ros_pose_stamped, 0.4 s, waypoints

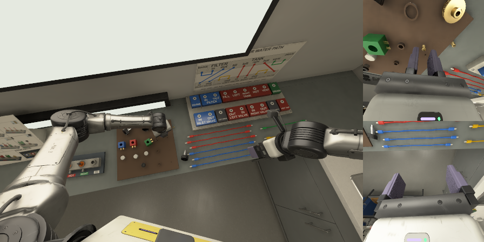R 370 -269 331, 7 5 -100, 52 -85 -1, 94. L 418 166 57, 0 0 -100, 64 -77 0, 23. Base. Head 12 69. Camera 215 12 837, 36 8 -93, 21 -98 0
right_pose: {position: {x: 0.3700, y: -0.2688, z: 0.3315}, orientation: {x: -0.962, y: -0.271, z: -0.039, w: 0.017}}
right_gripper: {position: 0.0940}
left_pose: {position: {x: 0.4179, y: 0.1662, z: 0.0572}, orientation: {x: 0.941, y: 0.339, z: -0.001, w: 0.001}}
left_gripper: {position: 0.0229}
base: {forward: 0.0000, left: 0.0000, turn_left: 0.000}
head: {pan: 0.211, tilt: 1.199}

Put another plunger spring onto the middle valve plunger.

right_pose: {position: {x: 0.3699, y: -0.2687, z: 0.3314}, orientation: {x: -0.962, y: -0.271, z: -0.039, w: 0.017}}
left_pose: {position: {x: 0.4183, y: 0.1660, z: 0.0273}, orientation: {x: 0.941, y: 0.339, z: 0.000, w: 0.002}}
